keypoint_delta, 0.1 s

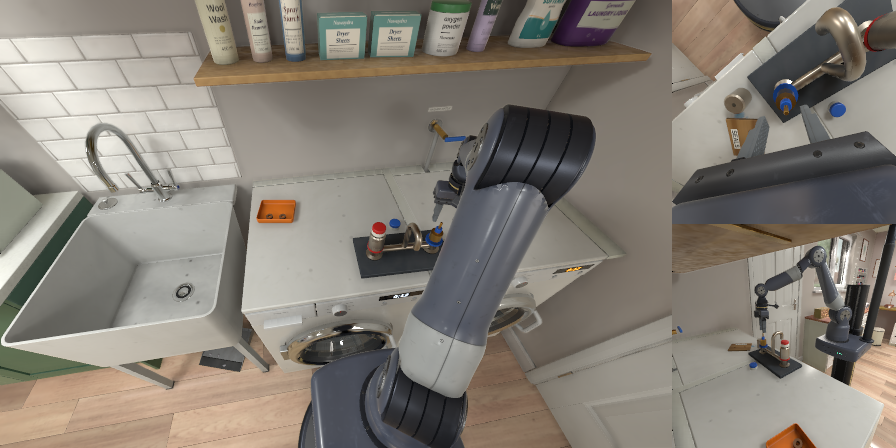R 328 551 516, 0 100 0, -99 0 17, 48. Camera 722, 0 75 67, 100 0 0

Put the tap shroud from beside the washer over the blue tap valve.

R512494498500501519500501476
